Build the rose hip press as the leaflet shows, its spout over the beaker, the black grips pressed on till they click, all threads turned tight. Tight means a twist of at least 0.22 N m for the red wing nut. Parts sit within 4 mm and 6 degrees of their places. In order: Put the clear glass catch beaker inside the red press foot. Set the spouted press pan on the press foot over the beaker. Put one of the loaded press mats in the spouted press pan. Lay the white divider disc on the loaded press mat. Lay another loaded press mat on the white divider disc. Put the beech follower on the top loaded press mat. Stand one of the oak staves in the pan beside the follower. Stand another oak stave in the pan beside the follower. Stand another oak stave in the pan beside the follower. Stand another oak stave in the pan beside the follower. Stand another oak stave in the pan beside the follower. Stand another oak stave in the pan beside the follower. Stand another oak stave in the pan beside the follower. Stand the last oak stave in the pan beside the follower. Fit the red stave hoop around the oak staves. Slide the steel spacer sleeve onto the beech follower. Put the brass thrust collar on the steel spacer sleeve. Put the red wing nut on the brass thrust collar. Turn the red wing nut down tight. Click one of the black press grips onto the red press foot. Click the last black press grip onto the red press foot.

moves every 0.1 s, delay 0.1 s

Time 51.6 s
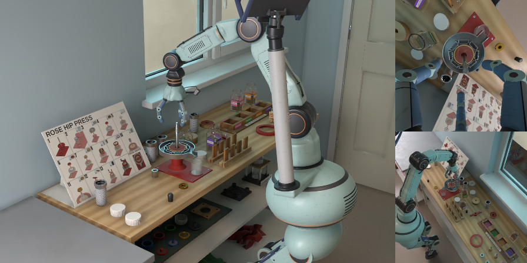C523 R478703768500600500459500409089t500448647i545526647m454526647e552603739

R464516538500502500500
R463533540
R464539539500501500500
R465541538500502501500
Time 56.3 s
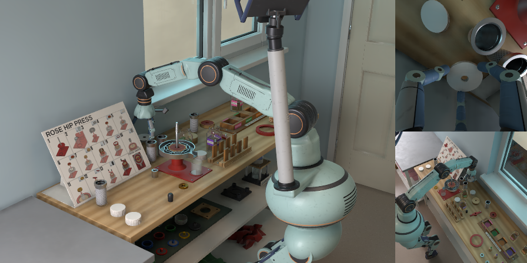C523 R447736802500600501455500411067t500467646i538522647m459523646e520648761

R530458467499498499500
R532461465
R533463465500498499500
R533463465
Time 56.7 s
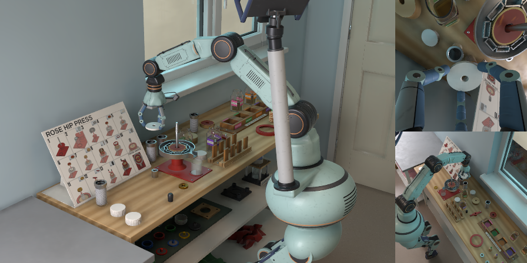C523 R459717788499600501456500410067t500467646i538522647m459523647e533622752

R533464465499499499500
R533469465499498499500
R532477467
R523494475499499499500
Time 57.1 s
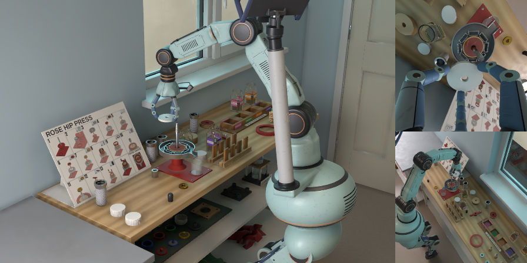C523 R474702773500600501459500409067t500467646i538522647m459523647e549605741

R513509485
R505510493
hold
hold
